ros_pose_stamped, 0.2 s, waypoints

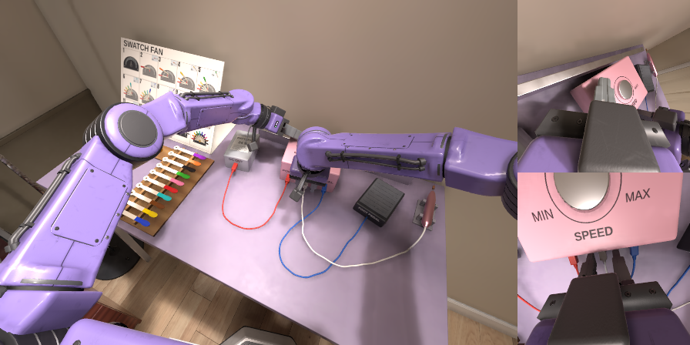R 558 -42 43, 26 -3 -96, -12 -99 0, 32. L 696 4 110, 24 -80 -55, -73 -52 44, 0. Base. Camera 121 15 605, 63 12 -77, 19 -98 0
right_pose: {position: {x: 0.5577, y: -0.0421, z: 0.0433}, orientation: {x: 0.989, y: -0.061, z: 0.133, w: 0.009}}
right_gripper: {position: 0.0318}
left_pose: {position: {x: 0.6964, y: 0.0039, z: 0.1096}, orientation: {x: 0.822, y: -0.312, z: 0.289, w: 0.379}}
left_gripper: {position: 0.0000}
base: {forward: 0.0000, left: 0.0000, turn_left: 0.000}

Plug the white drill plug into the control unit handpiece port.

right_pose: {position: {x: 0.5600, y: -0.0416, z: 0.0421}, orientation: {x: 0.989, y: -0.062, z: 0.131, w: 0.009}}
left_pose: {position: {x: 0.6966, y: 0.0035, z: 0.0986}, orientation: {x: 0.826, y: -0.313, z: 0.281, w: 0.375}}
base: {forward: 0.0002, left: 0.0000, turn_left: 0.001}
